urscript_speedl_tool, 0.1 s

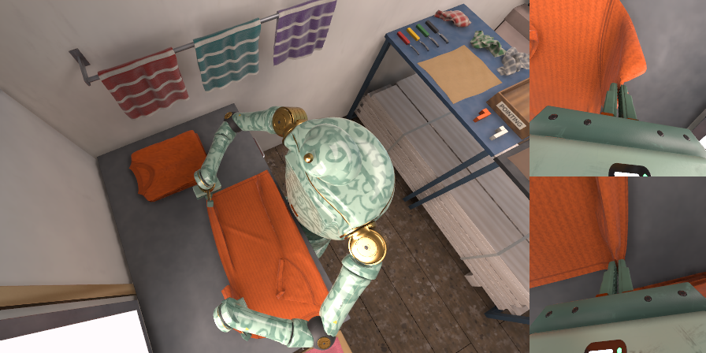R -249 1168 364, -13 99 -7, -88 -15 -45, 5. L -111 1110 -99, -4 100 -3, -89 -5 -46, 5. Base. Camera 1996, 1 93 37, 100 -1 0

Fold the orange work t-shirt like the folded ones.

speedl(in_tool([-0.001, -0.026, -0.028, -0.16, 0.00, 0.00]), a=5) # right
rq_move(240) # right
speedl(in_tool([0.000, -0.097, -0.064, -0.06, 0.00, 0.01]), a=5) # left
rq_move(239) # left
set_base([0.000, 0.000, 0.00])
